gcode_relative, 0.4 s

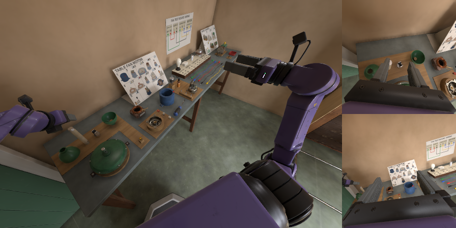R 406 -415 1244, 93 35 -7, 35 -93 -7, 94. L 611 273 1022, 67 0 -75, 6 -100 6, 50. Base. Camera 121 -32 1432, 60 -27 -75, -41 -91 0

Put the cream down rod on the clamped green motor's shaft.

T2 G91 G1 X-5.3 Y16.3 Z-32.3 A1.6 B5.6 C5.1 S49.6
